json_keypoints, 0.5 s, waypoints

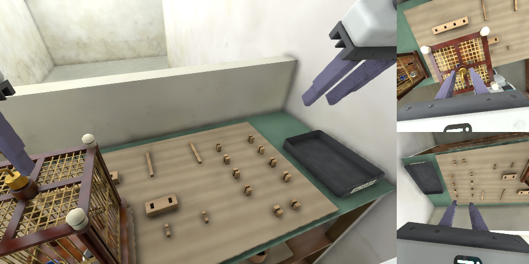R 343 -385 428, 47 -16 -87, 34 94 0, 39. L 469 163 356, 0 0 -100, -21 -98 0, 44. Base. Head -25 37. Camera 149 -36 588, 72 -34 -60, -42 -91 0
{"right": {"points": [286.6, -365.6, 532.3, 332.8, -412.7, 427.9, 352.5, -357.6, 428.1]}, "left": {"points": [469.4, 162.6, 476.0, 462.4, 131.2, 356.0, 476.0, 194.1, 356.0]}, "base": [0.0, 0.0, 0.000], "head": [-0.434, 0.647]}

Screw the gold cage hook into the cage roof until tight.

{"right": {"points": [286.6, -365.7, 532.2, 332.8, -412.8, 427.8, 352.5, -357.7, 428.0]}, "left": {"points": [469.4, 162.7, 476.0, 478.1, 129.9, 356.0, 460.3, 195.4, 356.0]}}
